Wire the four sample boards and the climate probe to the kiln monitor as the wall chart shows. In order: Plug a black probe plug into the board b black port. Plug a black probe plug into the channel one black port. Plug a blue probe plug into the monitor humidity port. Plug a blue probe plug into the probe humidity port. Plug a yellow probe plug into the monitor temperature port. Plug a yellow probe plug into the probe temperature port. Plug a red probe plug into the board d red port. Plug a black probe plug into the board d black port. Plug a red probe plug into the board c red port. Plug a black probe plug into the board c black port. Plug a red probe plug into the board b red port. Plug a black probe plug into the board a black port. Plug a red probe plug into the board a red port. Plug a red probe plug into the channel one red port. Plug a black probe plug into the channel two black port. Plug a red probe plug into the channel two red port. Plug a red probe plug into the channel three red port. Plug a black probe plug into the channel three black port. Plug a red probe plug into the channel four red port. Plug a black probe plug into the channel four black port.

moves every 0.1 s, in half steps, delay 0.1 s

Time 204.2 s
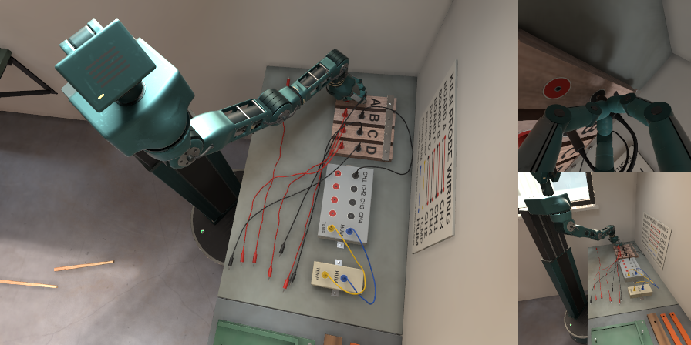C569 R552797430567574498574433499000t500498649i510506651m489506651e477733389

R498506496512498494500
R500508497
R500514500503500500500
R499518502t500501499
R499522502
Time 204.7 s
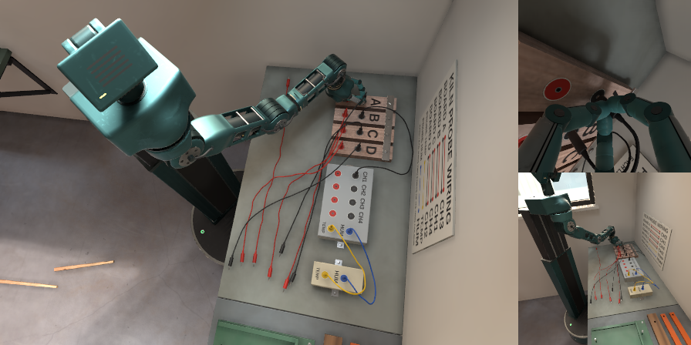C569 R552797430570571502571430495000t500498649i510506651m489506651e474740386

R500524500
hold
hold
R498524499
R498526499
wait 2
R498526499
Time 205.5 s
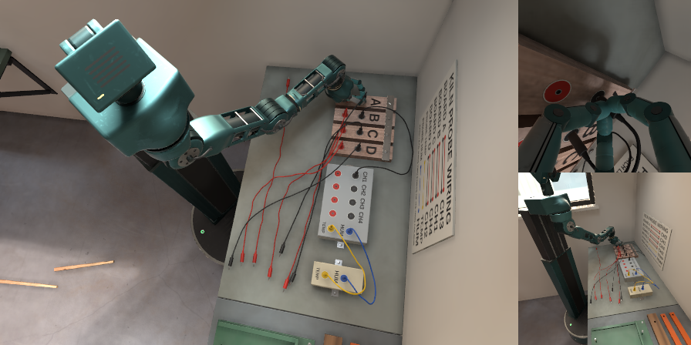C569 R552798430571570503570429495000t500498648i510506651m489506651e474740386

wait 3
R497524498
R495522497
R497518498
hold
R495518497
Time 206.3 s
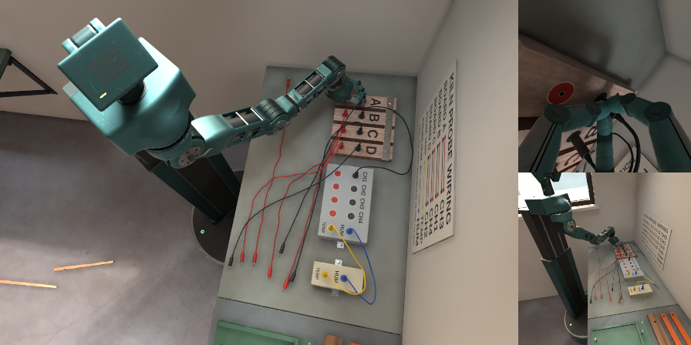C569 R552799430571570503571429495000t500498648i510506651m489506651e473741385

hold
hold
R495510497t500501500i480489486m520488486
R495504497t500499500i499500500m501500500
R497502498i501500500m499500500
R497502498t500498500i501501500m498501500
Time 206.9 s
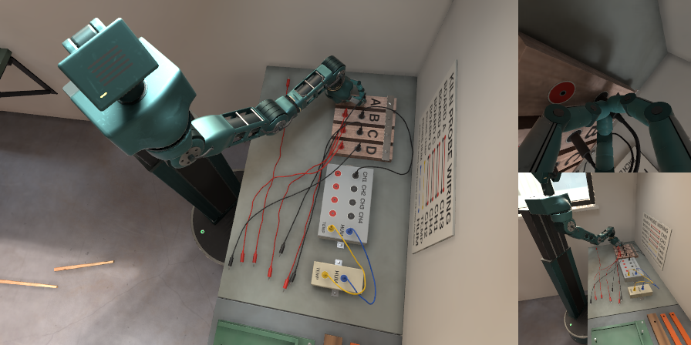C569 R552799430570571503571430495001t500498648i510506651m489506651e473741385

Rt500497500i502501500m498501500
R498498499i502501500m498501500
R496492499t500489502i506503500m495503500
R488484499t500488503i507504501m496502501
R478474500t500490503i505503501
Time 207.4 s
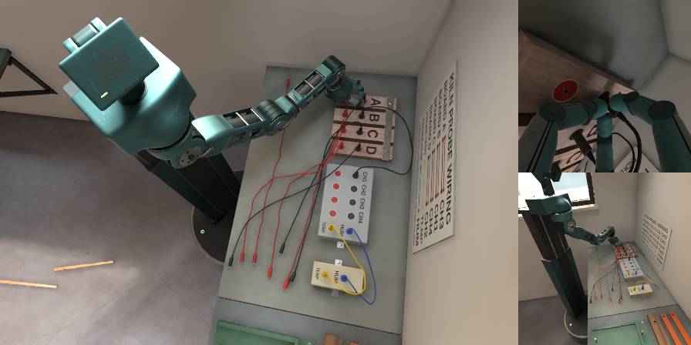C569 R551798429570572503572431495010t500492649i514508651m486508651e472742385

R471464499t500494502i500500501
R464450499
R460446499502502501500t500498501
R464456502513512506500
R472470505526522511500
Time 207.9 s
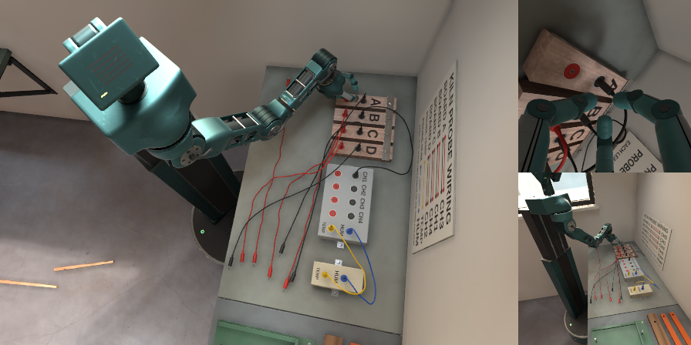C569 R542787429569572503572431495022t500481652i517510652m483510652e467747383

R467484509536526518500
R455494515540526523500
R446502521543526525500
R442510523544526528500
R441516522544524528500
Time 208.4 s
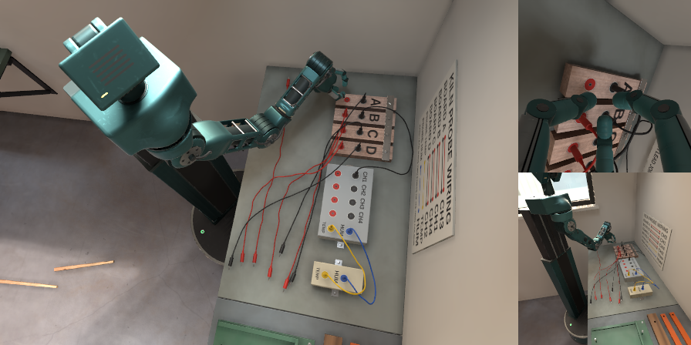C569 R531783433557581513577452458022t500481652i517510652m483510652e464752378

R438520522544522531500
R438522522543522533500
R439522521540524533500
R437522520540524533500
R437522520539522535500
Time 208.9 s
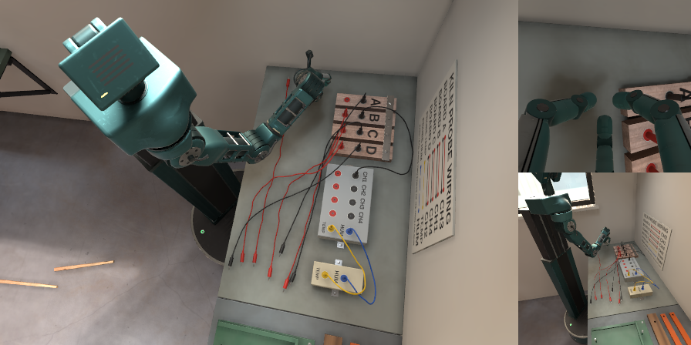C569 R514788439538585535571498430022t500481652i517510652m483510652e455761369

R439520518538524536500
R439518518536524535500
R439520518535524537500
R440518516534524539500
R445518515531526539500
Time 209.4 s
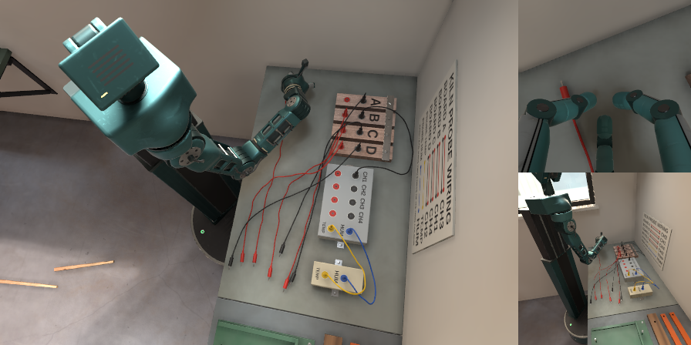C569 R496793445520579558547544423022t500481652i517510652m483510652e442768358

R451518514530528541500
R461520514529530539500
R472518512525532537500
R484514509518526530500
R494510505511520520500
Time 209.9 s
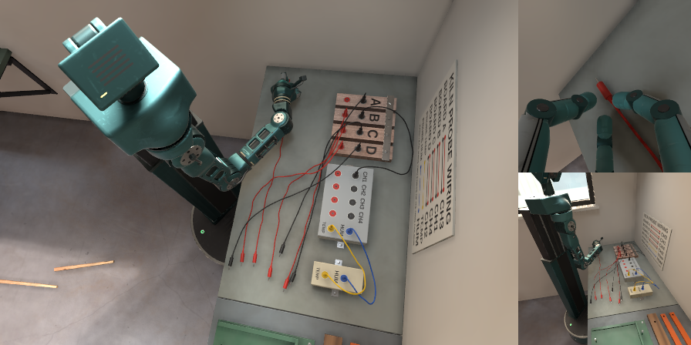C569 R484798450511567574504574432022t500481652i517510652m483510652e430771350

R499506502505510511500
hold
R500500500
R500500500501500498500
hold
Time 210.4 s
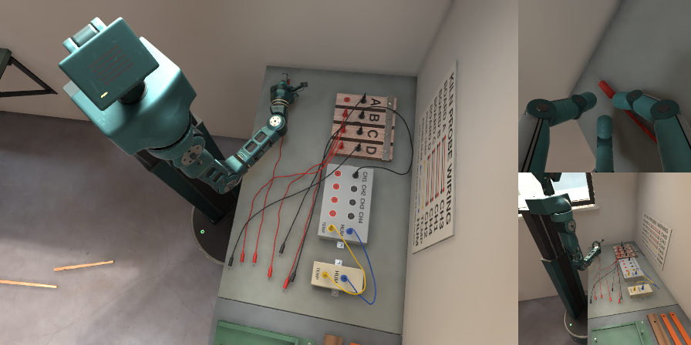C569 R483799450511564576490577436022t500481652i517510652m483510652e428771349

hold
R501502516
R504508529
R508518535
R507526532
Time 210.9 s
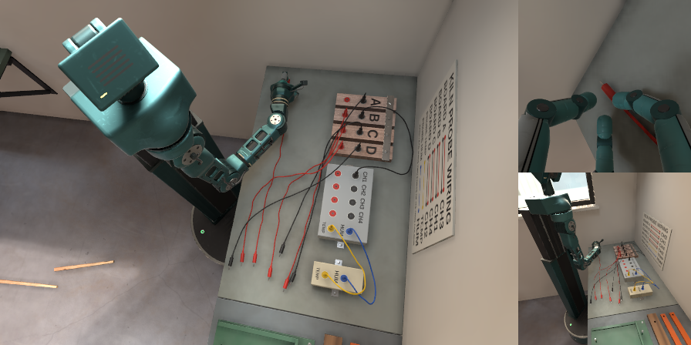C569 R483800453511564576491577437022t500481652i517510652m483510652e430771351

R503528519
R501526508
R500516503
R500506500
hold
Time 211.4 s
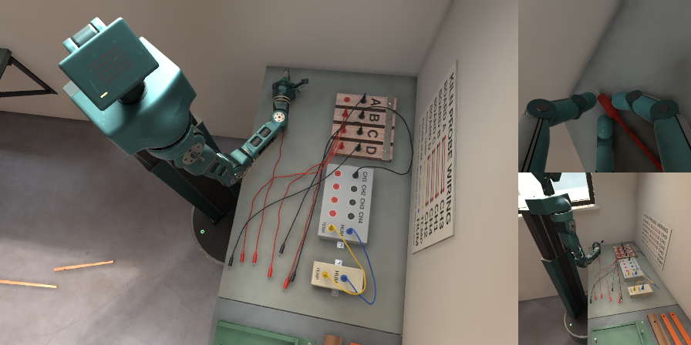C569 R485806458511564576491577437021t500481652i516509652m484509652e433770355

Ri502501501m499501501
Rt500509500i491495500m509495500
Rt500511500i483490491m516491493
Ri485491491m514492493
Ri488494492m511495494
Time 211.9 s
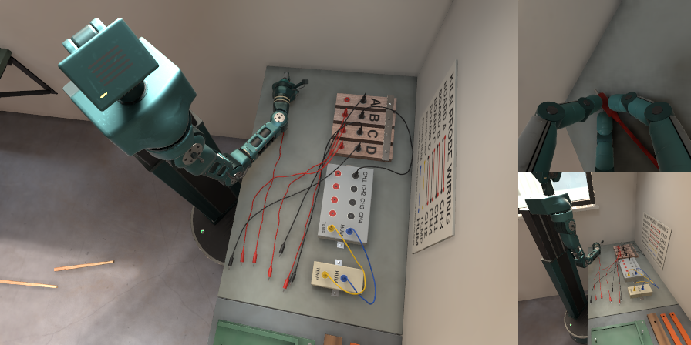C569 R484806458511564576491577437009t500489653i511507652m488507652e433770355

Ri489495493m510496494
Rt500501500i489495494m510496495
Ri489495494m510496495
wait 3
Rt500512493i487493493m513492492
Rt500524484i474485480m527484479
Rt500531477i463479466m537479465
Rt500524481i464479465m537479465
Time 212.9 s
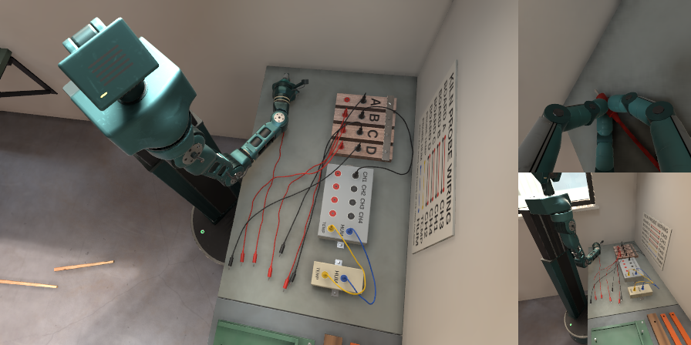C569 R485806458511564576491577437002t500498649i511506651m489506651e433770355

Rt500522482i465480467m535480467
hold
hold
Rt500492505
Rt500487507
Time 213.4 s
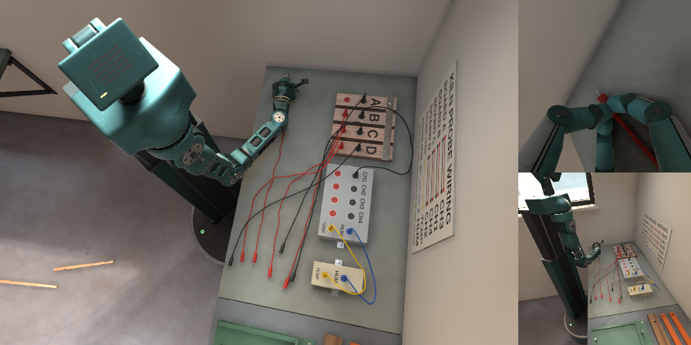C569 R485806458511564576491577437001t500502647i510506651m489506651e433770355

Rt500484508
Rt500496502
Rt500505497
Rt500508496
hold
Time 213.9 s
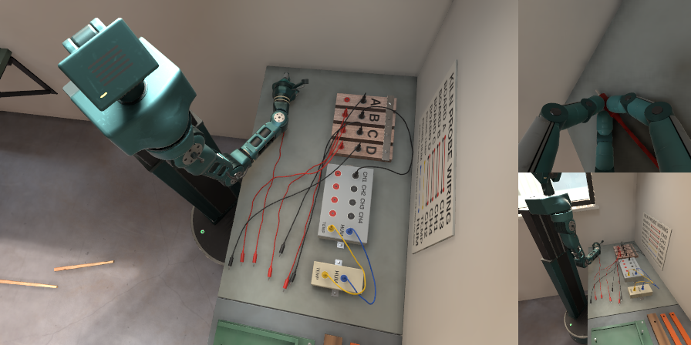C569 R485806458511564576491577437004t500492652i510506651m490506651e433770355

hold
hold
hold
R500502500
R500488500
R500474500498498499500
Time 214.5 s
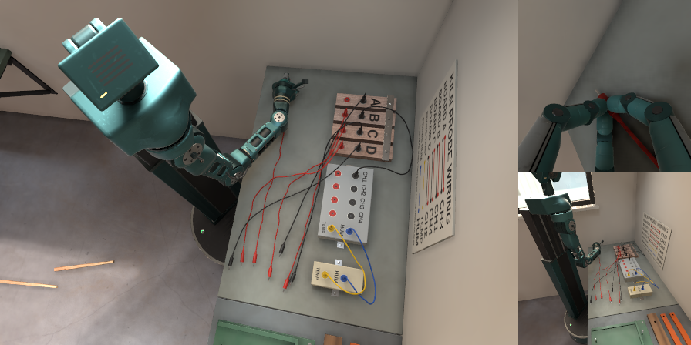C569 R485806458511564576491577437003t500495651i510506651m490506650e433770355

R503466500495488489500
R508468499490480479500
R522468493484474467500
R532468489477472460500
R547468482471474458500
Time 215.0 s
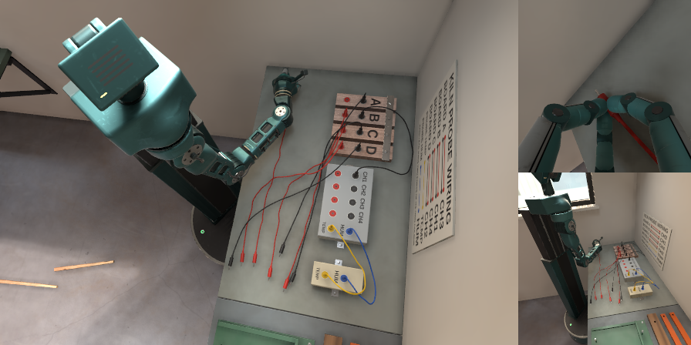C569 R487799457511568573511572431003t500495651i510506651m490506650e436770356

R555472477467478460500
R560476476464480460500
R563478476463482462500
R563478476460484462500
R562480475459484461500
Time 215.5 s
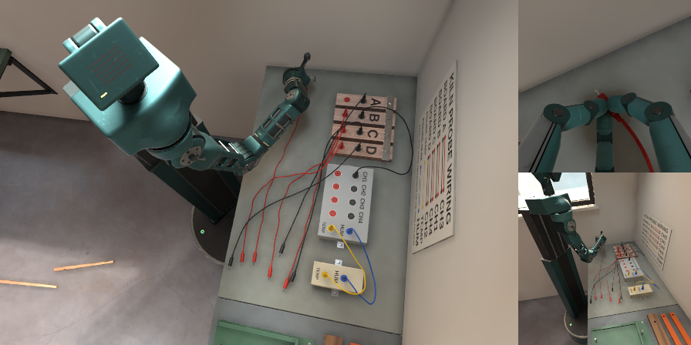C569 R502792451527580554549537421003t500495651i510506651m490506651e446766364

R562480475458486463500
R560480474455486466500
R560482474454486468500
R558486472453486470500
R557490471452488471500
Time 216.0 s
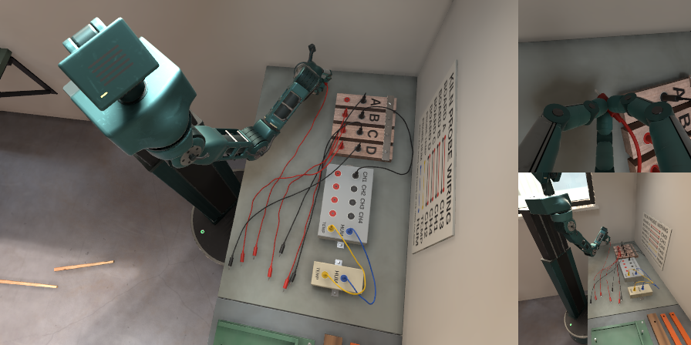C569 R520787443549583526564486425003t500495651i510506651m490506651e456759373

R555496470451486476500
R549506476449484482500
R543514481448484488500
R532520489446482494500
R522522493448480500500
